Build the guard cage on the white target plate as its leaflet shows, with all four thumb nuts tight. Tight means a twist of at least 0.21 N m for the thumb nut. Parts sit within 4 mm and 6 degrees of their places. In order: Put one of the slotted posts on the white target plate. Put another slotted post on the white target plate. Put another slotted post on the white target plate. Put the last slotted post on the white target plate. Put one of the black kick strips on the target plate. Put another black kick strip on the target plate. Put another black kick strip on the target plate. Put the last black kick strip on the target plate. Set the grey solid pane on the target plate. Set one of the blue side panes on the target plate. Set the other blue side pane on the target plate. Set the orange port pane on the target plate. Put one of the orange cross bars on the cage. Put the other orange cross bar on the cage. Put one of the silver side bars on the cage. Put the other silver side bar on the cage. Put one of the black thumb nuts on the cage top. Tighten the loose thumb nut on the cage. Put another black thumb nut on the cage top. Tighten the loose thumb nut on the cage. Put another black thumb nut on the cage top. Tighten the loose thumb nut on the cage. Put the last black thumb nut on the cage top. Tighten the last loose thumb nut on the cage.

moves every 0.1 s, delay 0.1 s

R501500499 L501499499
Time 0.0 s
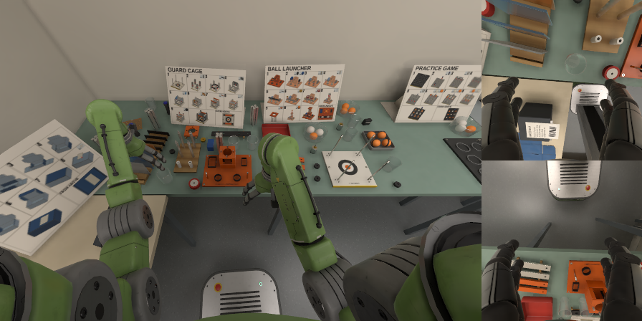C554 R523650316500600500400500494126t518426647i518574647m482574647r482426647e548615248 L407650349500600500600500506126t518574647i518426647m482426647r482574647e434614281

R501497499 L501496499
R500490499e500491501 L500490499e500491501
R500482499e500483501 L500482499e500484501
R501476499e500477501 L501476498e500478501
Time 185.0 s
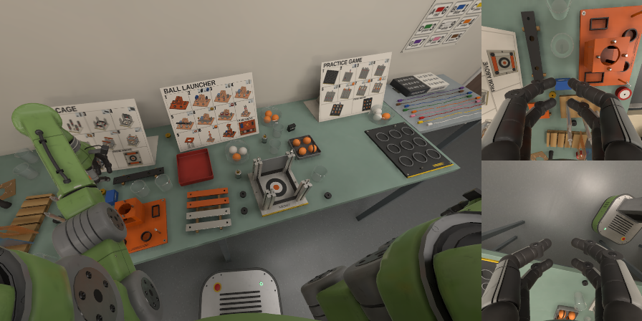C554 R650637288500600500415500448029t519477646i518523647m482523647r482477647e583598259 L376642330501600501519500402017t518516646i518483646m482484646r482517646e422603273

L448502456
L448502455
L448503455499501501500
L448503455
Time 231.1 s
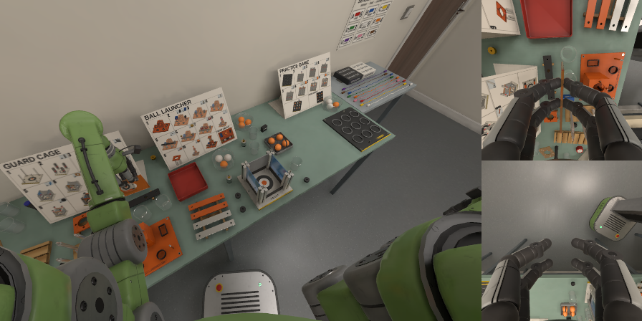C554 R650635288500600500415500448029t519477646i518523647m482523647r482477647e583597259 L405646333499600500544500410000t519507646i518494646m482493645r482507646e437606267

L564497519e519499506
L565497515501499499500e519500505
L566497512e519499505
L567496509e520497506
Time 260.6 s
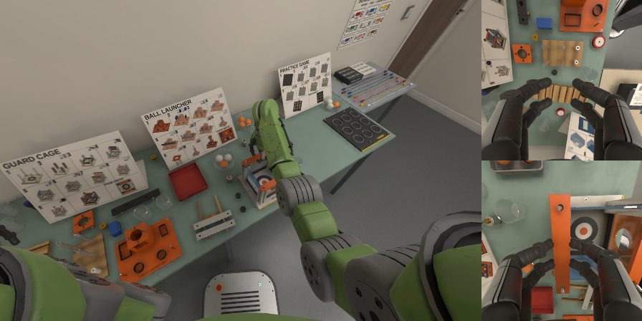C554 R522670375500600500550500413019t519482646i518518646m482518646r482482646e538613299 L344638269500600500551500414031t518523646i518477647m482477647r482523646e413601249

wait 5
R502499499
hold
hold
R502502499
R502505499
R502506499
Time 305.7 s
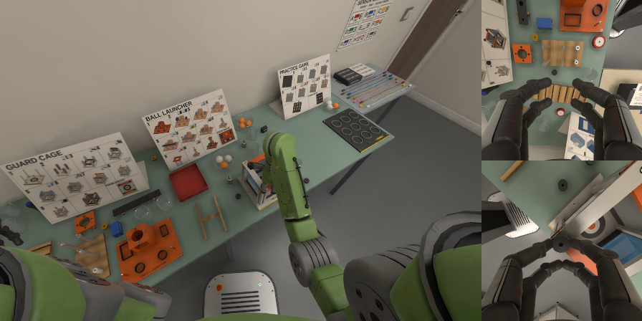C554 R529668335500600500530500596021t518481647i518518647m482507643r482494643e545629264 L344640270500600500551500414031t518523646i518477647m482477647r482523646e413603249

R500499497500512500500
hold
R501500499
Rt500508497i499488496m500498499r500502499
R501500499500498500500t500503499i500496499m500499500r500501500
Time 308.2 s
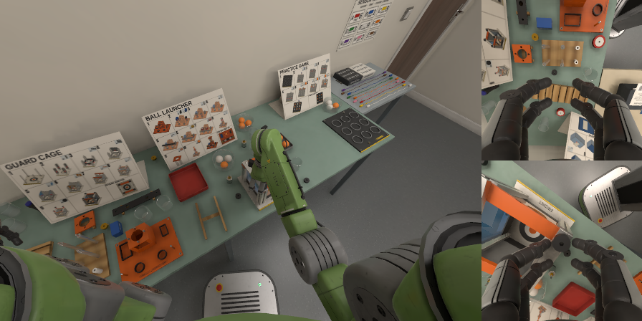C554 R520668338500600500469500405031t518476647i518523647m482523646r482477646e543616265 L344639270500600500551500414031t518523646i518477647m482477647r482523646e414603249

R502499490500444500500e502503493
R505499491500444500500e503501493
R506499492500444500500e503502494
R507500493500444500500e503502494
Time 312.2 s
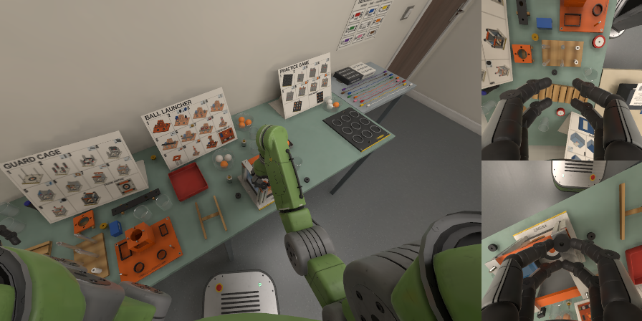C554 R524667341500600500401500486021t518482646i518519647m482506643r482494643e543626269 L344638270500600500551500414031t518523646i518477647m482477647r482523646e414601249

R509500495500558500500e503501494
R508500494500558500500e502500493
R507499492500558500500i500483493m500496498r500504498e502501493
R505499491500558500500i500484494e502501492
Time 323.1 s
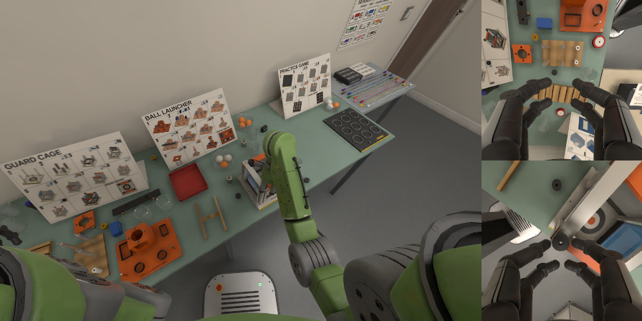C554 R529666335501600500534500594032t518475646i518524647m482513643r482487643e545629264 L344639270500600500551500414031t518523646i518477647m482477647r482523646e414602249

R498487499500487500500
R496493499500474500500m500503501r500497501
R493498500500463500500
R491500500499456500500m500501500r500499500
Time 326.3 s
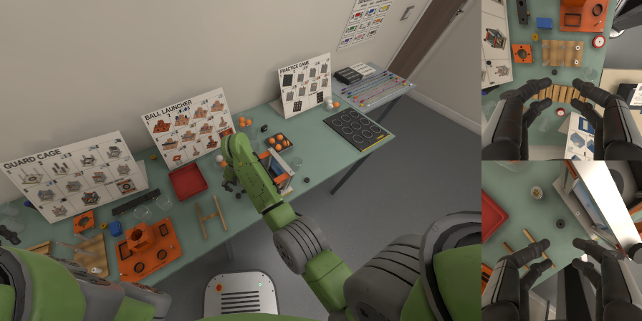C554 R498672337501600499599499487033t519475646i518525647m482524647r482476647e535616271 L344638270500600500551500414031t518523646i518477647m482477647r482523646e414601249

R502523499
R501511499
R501503499
hold
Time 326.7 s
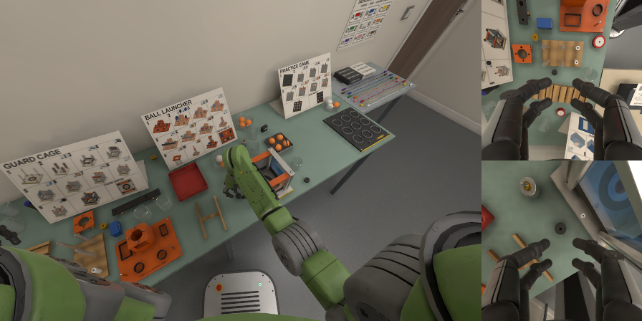C554 R498686337501600500599499489033t519475646i518525647m482524647r482476647e535621270 L344638270500600500551500414031t518523646i518477647m482477647r482523646e414601249

hold
R501504502
R501510504
R501519503
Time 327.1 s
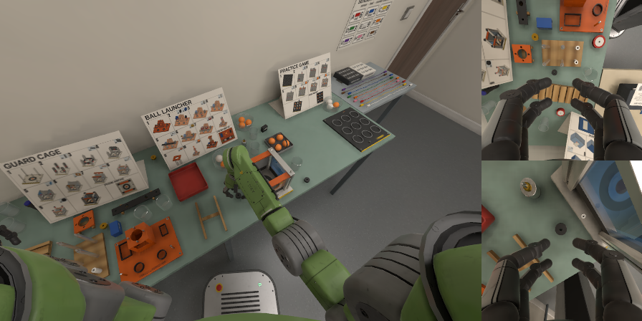C554 R498687338500600500599500489033t519475646i518525647m482524647r482476647e535621270 L344638270500600500551500414031t518523646i518477647m482477647r482523646e414601249

R501526500
R501529499
R501528499
R501521499
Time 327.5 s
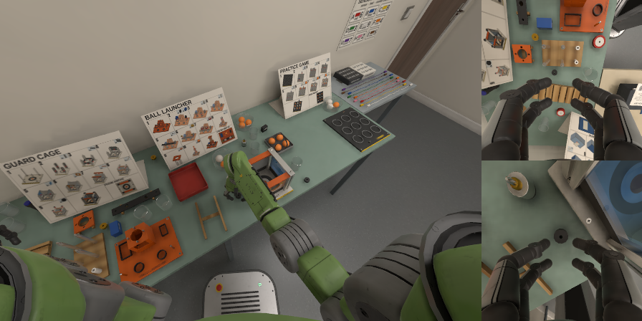C554 R498698338501600499599499489033t519475646i518525647m482524647r482476647e535625272 L344638270500600500551500414031t518523646i518477647m482477647r482523646e414601249

R501513498
R501505499
R501501499
hold
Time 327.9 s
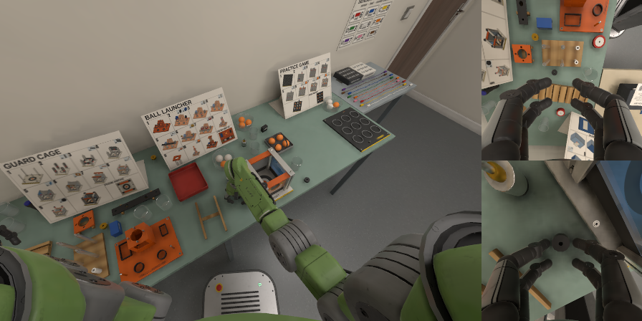C554 R498705338501600500599499489033t519475646i518525647m482524647r482476647e534627272 L344638270500600500551500414031t518523646i518477647m482477647r482523646e414601249

hold
R501500499t500505500i500494500m500495500r500505500
Rt500510500
Rt500507500m500495500r500505500
R500500500t500499500i500499500m500495500r500505500
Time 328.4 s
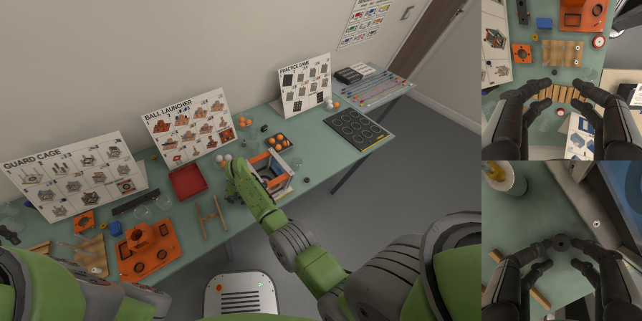C554 R498705338500600500599500489026t519480647i518521647m482521647r482479647e534627272 L344638270500600500551500414031t518523646i518477647m482477647r482523646e414601249

Rm500495500r500505500
R501500499t500505498i500492497m500495498r500505498
Rt500516495i500479492m500484493r500516493
R501498499t500524490i500469485m500473486r500527486
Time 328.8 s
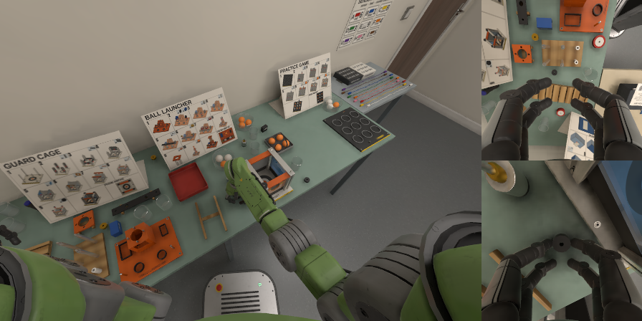C554 R498705339500600500599500489026t519479647i518521647m482516647r482484647e534627272 L344638270500600500551500414031t518523646i518477647m482477647r482523646e414601249

R501490499t500525488i500466482m500474485r500526485
R501479499t500523489i500466483m500482490r500518490
R501463499t500521491i500469486m500485492r500515492
R501448499t500519492i500471487m500486493r500514493
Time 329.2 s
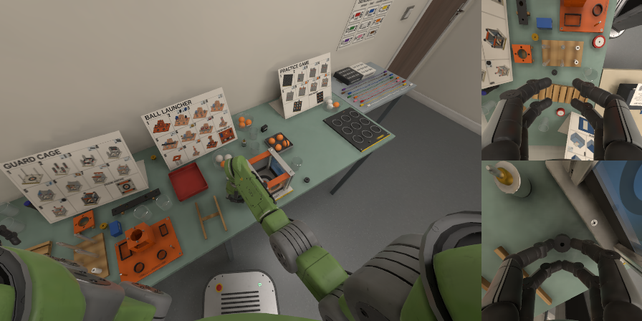C554 R498702338500600500599500489020t519483646i518519646m482505641r482495641e535626271 L344638270500600500551500414031t518523646i518477647m482477647r482523646e414601249

R501438500i500472488m500487494r500513494
R501436500t500518493i500473489m500488495r500512495
R502439500t500517493i500474489m500489495r500511495
R504445503499498500500i500475489m500490495r500510495
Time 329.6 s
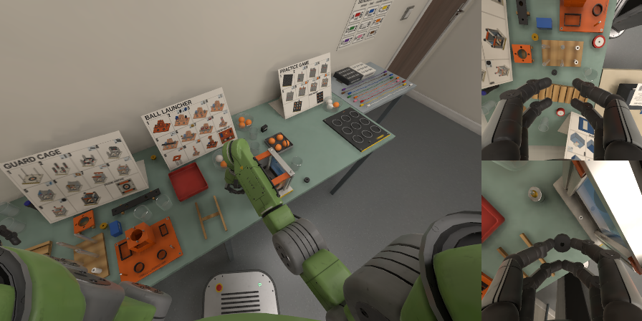C554 R498676339500600501599500489020t519483646i518519646m482505642r482495642e535618271 L344638270500600500551500414031t518523646i518477647m482477647r482523646e414601249

R514461513499494500500t500516494i500476491m500491496r500509496
R526478524499489499500t500515494i500477491m500492496r500508496
R538491536499484499500i500478492m500493497r500507497
R546499545500480500500t500514495i500479492
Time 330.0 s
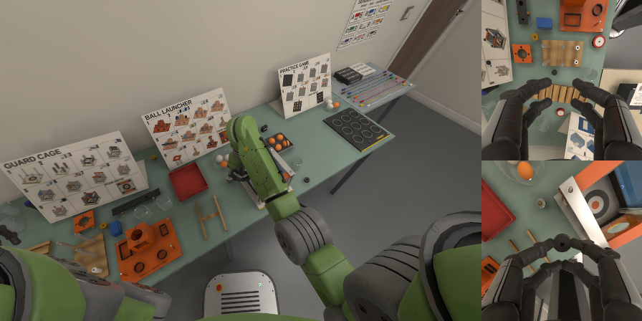C554 R504659345500600500600500498020t519483646i518519647m482506642r482494642e536609275 L344638270500600500551500414031t518523646i518477647m482477647r482523646e414601249

R550502548500479500500i500480492m500494497r500506497
R551502548500479500500t500513495
R549501547501479500500i500481493m500495498r500505498
R545502543502480500500t499512495m500496498r500504498
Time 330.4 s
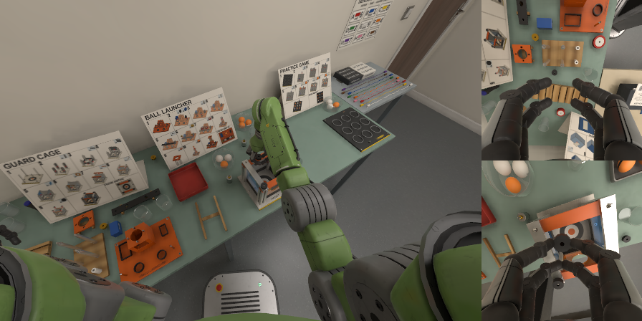C554 R524659364500600498596501528021t519483647i518519647m482506642r482494642e540603290 L344638270500600500551500414031t518523646i518477647m482477647r482523646e414601249

R535505531502485500500i500482493
R523507519502490500500
R511505509m500496498r500504498
hold
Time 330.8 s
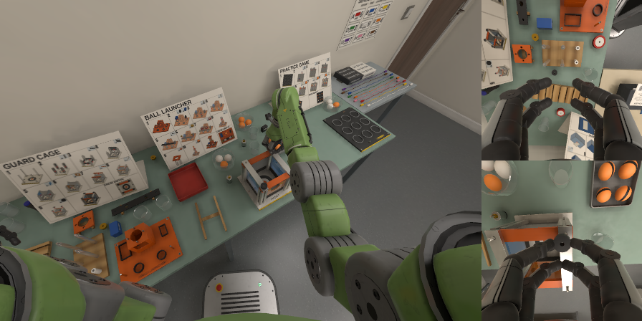C554 R539662379500600499587501549021t518483647i518519647m482506643r482494643e545599302 L344638269500600500551500414031t518523646i518477647m482477647r482523646e413601248

hold
Re499504501 Le500499501
hold
hold
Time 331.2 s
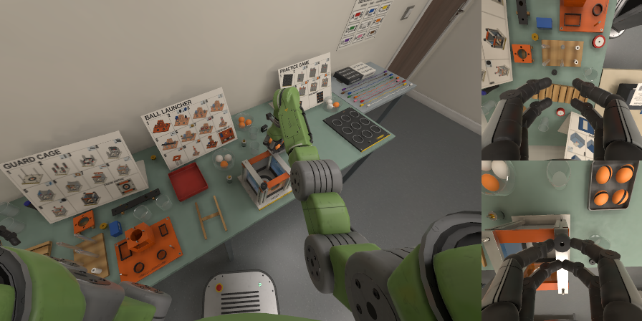C554 R539662380500600500587500550021t518483647i518519647m482506643r482494643e546599303 L344638269500600500551500414031t518523646i518477647m482477647r482523646e414601249

hold
R501500499
R500501498
R500503498
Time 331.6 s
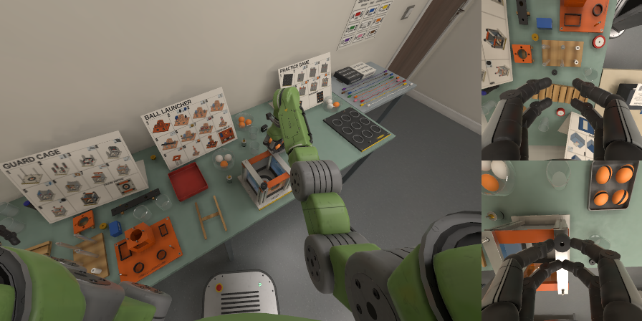C554 R539662380500600500587500550021t518483647i518519647m482506643r482494643e545599302 L344638269500600500551500414031t518523646i518477647m482477647r482523646e414601249

R501504499
R501504499
R501504499
R501504499
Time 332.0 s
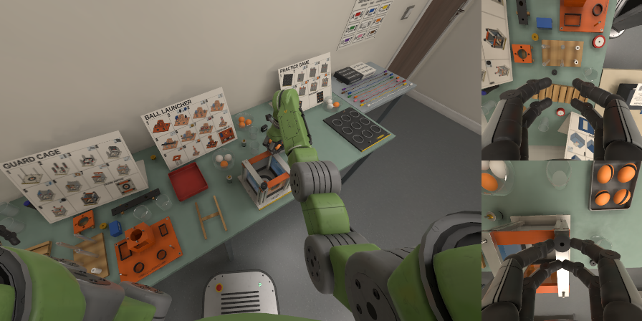C554 R539663380500600500587500550021t518483647i518519647m482506643r482494643e545600303 L344638269500600500551500414031t518523646i518477647m482477647r482523646e414601249

R502505499
R501504499
R501503499
R502502499t501514495i499481493m500495498r500505498
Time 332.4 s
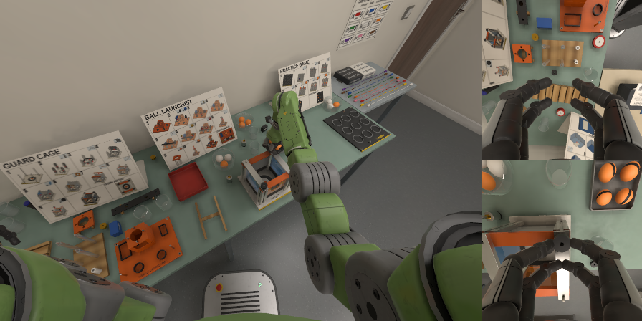C554 R539666380500600500587500550021t518482647i518519646m482506643r482494643e545601303 L344638269500600500551500414031t518523646i518477647m482477647r482523646e414601249

hold
hold
R501498499
R501495499
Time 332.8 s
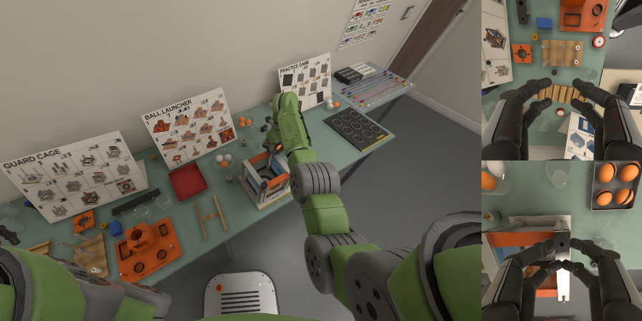C554 R539666380500600500587500550021t519482647i518519646m482506643r482494643e546602303 L344638270500600500551500414031t518523646i518477647m482477647r482523646e414601249

R501490500
R501485499t500513495i499482494
R501485499
Rt500510496i500487495m500496499r500504499
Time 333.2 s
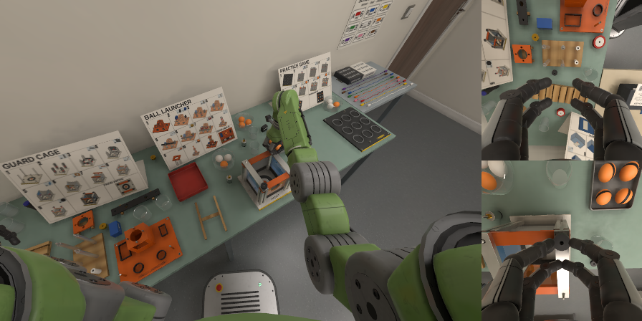C554 R539664379500600499587500550021t519482647i518519647m482506643r482494643e545600302 L344638269500600500551500414031t518523646i518477647m482477647r482523646e414600248

Rt500493504i500508504m500508504r500492504
R501500499
hold
hold
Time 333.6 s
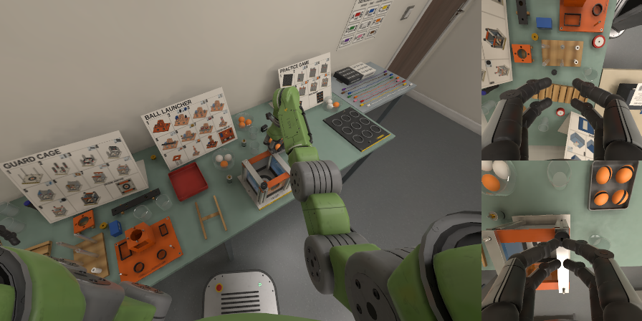C554 R539661380500600500587500550007t519488646i518511645m482511646r482489646e545599303 L344638270500600500551500414031t518523646i518477647m482477647r482523646e414601249

hold
hold
R501498499t500499500i500501500m500501500r500499500
Rt500494500i500506500m500506500r500493500
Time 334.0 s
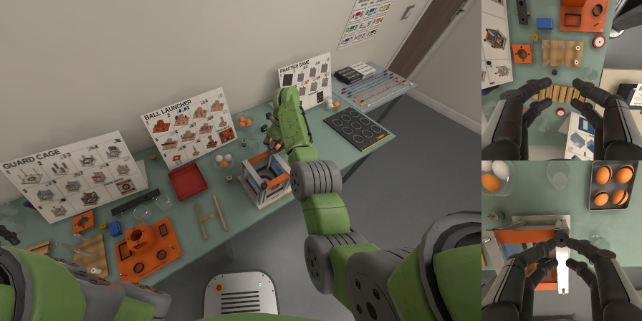C554 R539661380500600500587500550012t519486647i518514647m482514646r482486646e545599302 L344638269500600500551500414031t518523646i518477647m482477647r482523646e414601248

R501501500t500490500i500510500m500510500r500489500
R501505499i500509500m500509500r500491500
R501508499
R502509499
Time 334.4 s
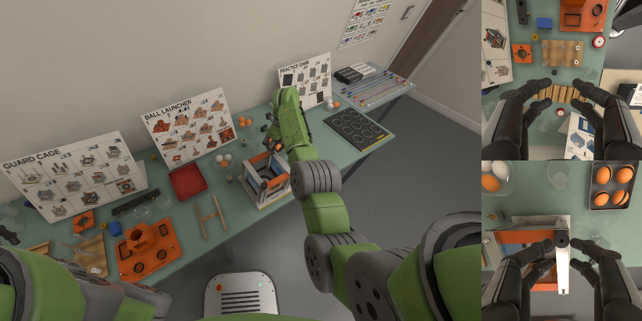C554 R539662380500600500587500550026t519479647i518520647m482520646r482479647e545600303 L344638269500600500551500414031t518523646i518477647m482477647r482523646e414601249

R502507499
R501504499
hold
R501500499
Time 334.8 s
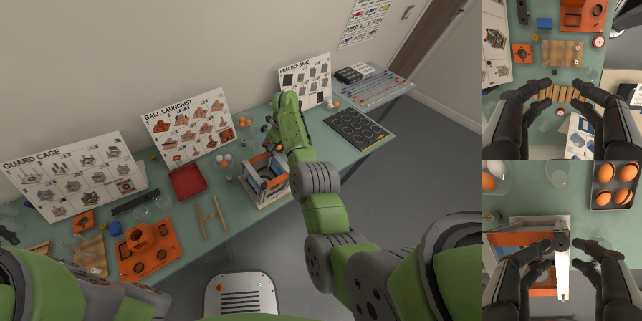C554 R539665380500600500587500550032t519476647i518524647m482524647r482476647e545601303 L344638269500600500551500414031t518523646i518477647m482477647r482523646e414601249

hold
hold
Rt500504500i500497500m500497500r500503500
R501499499500501500500t500506500i500495500m500495500r500505500
R500499498500503500500t500506500i500495500
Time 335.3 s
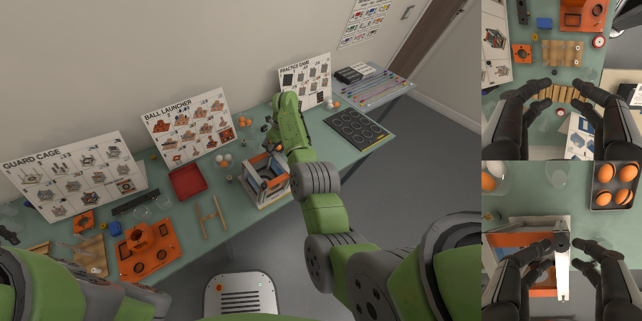C554 R539666380500600500587500550029t519478647i518523647m482523647r482477647e545601303 L344638269500600500551500414031t518523646i518477647m482477647r482523646e414601249

R500499498500505500500t500501500i500495500m500495500r500505500
R500500498501508500500i500498500m500495500r500505500
R500500498501513500500t500503499m500499500r500501500
R498500498500523500500t500513496i500486495m500488495r500512495
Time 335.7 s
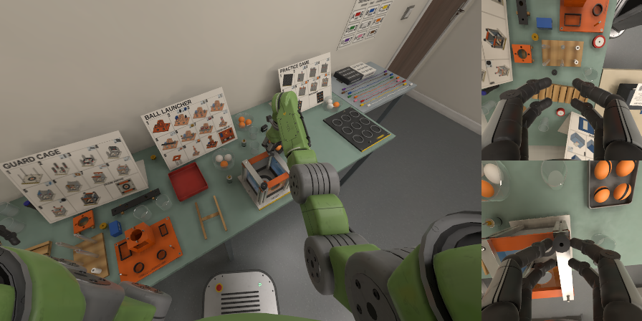C554 R539666380500600501591500541025t519479647i518520647m482517647r482483647e545602302 L344638269500600500551500414031t518523646i518477647m482477647r482523646e414601249

R496499498500533500500t500521491i500475488m500478489r500522489
R494499499500543500500t500524489i500470485m500474486r500526486
R493499500500550500500t500521491i500472487m500485493r500515493
R493499501500554500500t500519492i500474488m500489495r500511495
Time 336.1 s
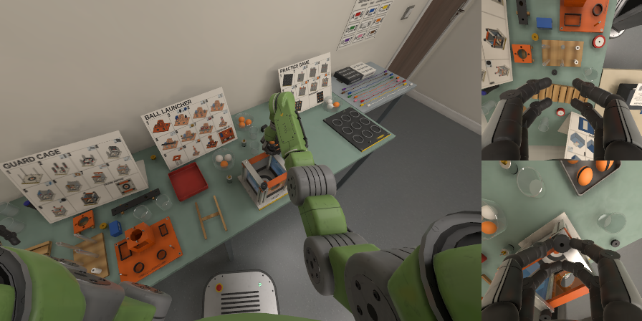C554 R536666379500600500599500487020t519482646i518519646m482505641r482495641e544604302 L344638269500600500551500414031t518523646i518477647m482477647r482523646e414601249

R494499503501554500500t500517493i500475489m500491496r500509496
R495499504501554500500i500477490
R495499505500554500500t500516494m500492497r500508497
R497499506500554500500i500478491m500493497r500507497
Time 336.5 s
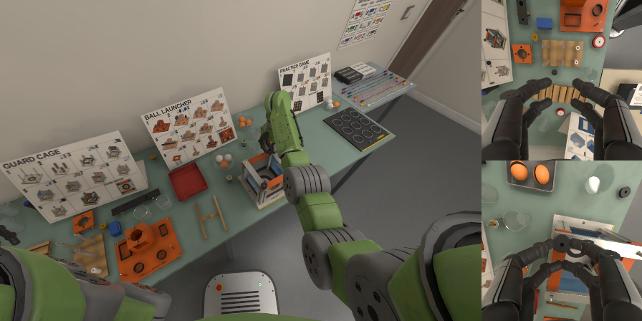C554 R533666381501600500559500419020t519482646i518519646m482506642r482494642e543607304 L344638269500600500551500414031t518523646i518477647m482477647r482523646e414601249

R498499507501554500500t500515494i500479491
R500499507501554500500i500479492m500494497r500506497
R502499507501554500500t500514494i500480492
R503499507500554501500t500514495m500495498r500505498
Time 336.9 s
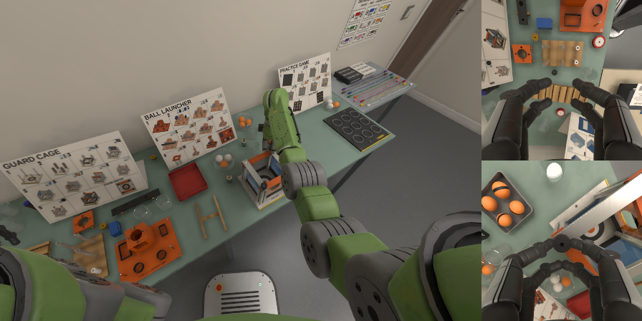C554 R533666385501600500481500402021t519482647i518519646m482506642r482494642e542608308 L344638269500600500551500414031t518523646i518477647m482477647r482523646e414601249

R505499507500554501500t500513495i500481493
R506499506500554500500
R507499504501554500500
R508499503501555500500
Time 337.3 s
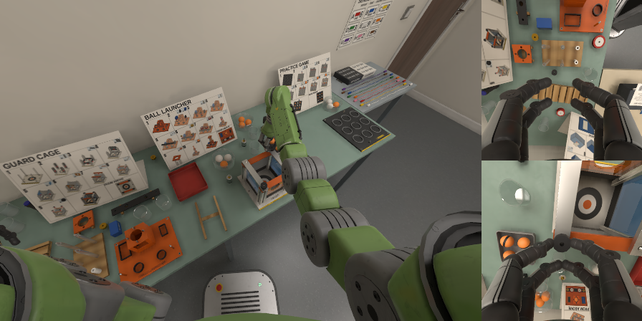C554 R534666388500600499416500446021t519482647i518519646m482506642r482494642e542608311 L344638269500600500551500414031t518523646i518477647m482477647r482523646e413601249

R509499501500555500500i500482493m500496498r500504498
R509499500500554500500
R509499498500554500500
R509499496500554500500
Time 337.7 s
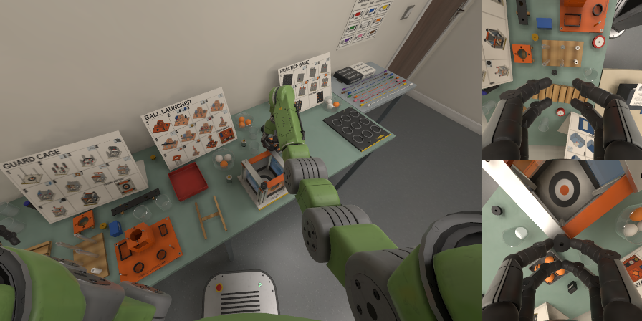C554 R538666388500600499403500525021t519482647i518519646m482506642r482494642e544610312 L344638269500600500551500414031t518523646i518477647m482477647r482523646e413601249

R508499495500554500500
R507499494501554500500
R505499493501554500500
R504499492500555500500
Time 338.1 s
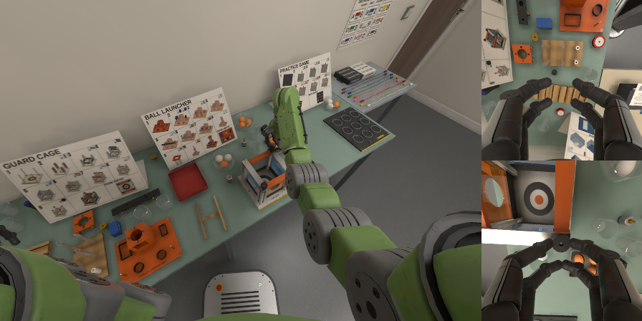C554 R541666386499600500451500587021t519481647i518518646m482506642r482494642e546613310 L344638269500600500551500414031t518523646i518477647m482477647r482523646e413601249

R502500491500555500500
R501500491500554500500
R499499492500550500500
R500499495500531500500
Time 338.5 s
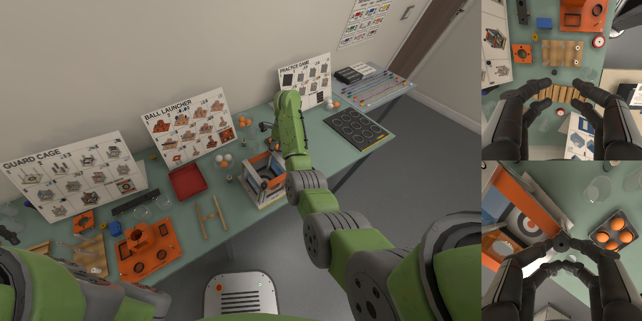C554 R541666383499600500530500595021t519481647i518518646m482506642r482494642e546618307 L344638270500600500551500414031t518523646i518477647m482477647r482523646e414601249

R501500498500512500500
R501499499
hold
hold
R501499500500498500500t500511496i500487495
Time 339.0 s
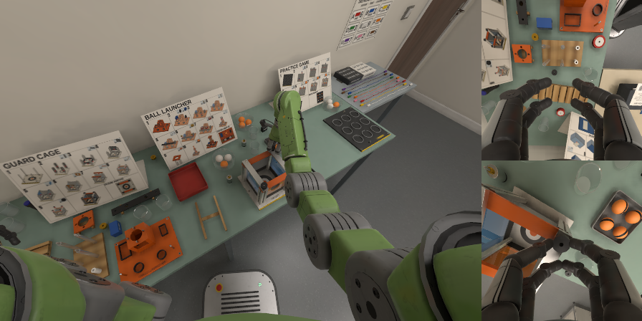C554 R541666382500600500548500588021t519481647i518518646m482506642r482494642e546619306 L344638270500600500551500414031t518523646i518477647m482477647r482523646e414601249

R502499500500495500500t500504499i500495499m500499500r500501500
R502499501500486500500t500499500i500501500m500501500r500499500
R503500503501475500500t500499500i500501500m500501500r500499500
R503500505500461500500t500498500i500502500m500502500r500498500
